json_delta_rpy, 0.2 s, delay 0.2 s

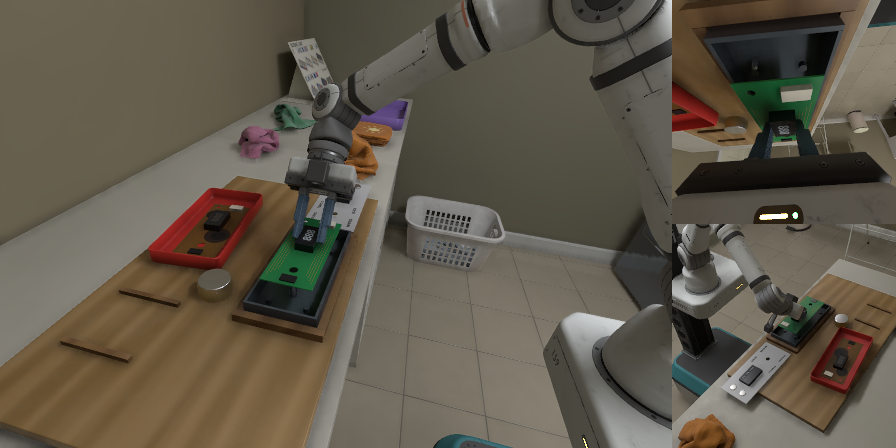R 614 -32 940, 0 64 -77, -100 0 0, 30. Camera 478 432 1258, 17 -84 -52, -97 -24 7

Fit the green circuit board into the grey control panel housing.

{"arm": {"position": {"x": 0.2, "y": -0.2, "z": -3.6}, "grip": 0.22}}
